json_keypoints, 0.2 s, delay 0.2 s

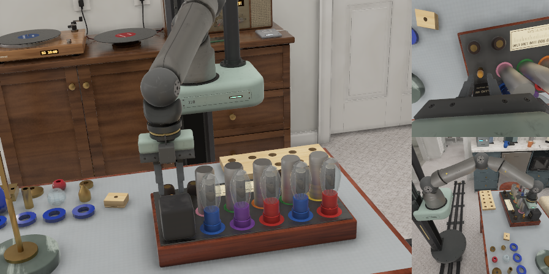R 707 -139 111, 0 0 -100, 7 100 0, 30. Base. Camera 1767 -186 675, -91 11 -39, 15 99 -7
{"arm": {"points": [707.2, -138.7, 231.4, 705.5, -163.7, 111.4, 709.0, -113.5, 111.4]}, "base": [0.0, 0.0, 0.000]}

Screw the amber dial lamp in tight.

{"arm": {"points": [694.9, -138.5, 316.8, 692.9, -163.4, 196.8, 696.4, -113.2, 196.8]}, "base": [0.0, 0.2, 0.000]}
